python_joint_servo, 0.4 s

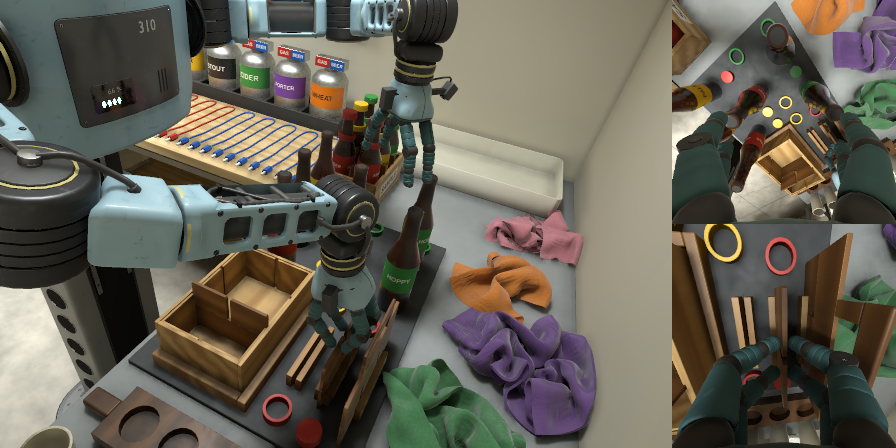R joints 83 20 -98 79 78 -74 62, 540 -60 111, 14 0 -99, 99 -1 14, 6, tips 19 -10 131, 19 12 131, -19 11 131, -19 -12 131. L joints 94 41 -82 92 -87 101 14, 506 177 295, 0 0 -100, 79 -62 0, 112, tips 19 66 131, 19 -66 131, -19 -66 131, -19 66 131. Torso joints 747. Base. Camera 651 -456 608, -28 76 -59, 90 42 11
right.servo_j([1.441, 0.352, -1.718, 1.386, 1.354, -1.292, 1.089])
right.gripper.move(0.006)
right.move_thumb(0.019, -0.010, 0.131)
right.move_index(0.019, 0.012, 0.131)
right.move_middle(-0.019, 0.011, 0.131)
right.move_ring(-0.019, -0.012, 0.131)
left.servo_j([1.648, 0.709, -1.424, 1.606, -1.512, 1.765, 0.243])
left.gripper.move(0.112)
left.move_thumb(0.019, 0.066, 0.131)
left.move_index(0.019, -0.066, 0.131)
left.move_middle(-0.019, -0.066, 0.131)
left.move_ring(-0.019, 0.066, 0.131)
torso.move(0.747)
base.move(0.000, 0.000, 0.000)

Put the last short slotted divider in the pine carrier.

right.servo_j([1.430, 0.348, -1.721, 1.376, 1.347, -1.281, 1.086])
right.gripper.move(0.000)
right.move_thumb(0.019, -0.007, 0.131)
right.move_index(0.019, 0.008, 0.131)
right.move_middle(-0.019, 0.009, 0.131)
right.move_ring(-0.019, -0.006, 0.131)
left.servo_j([1.648, 0.708, -1.424, 1.603, -1.512, 1.765, 0.242])
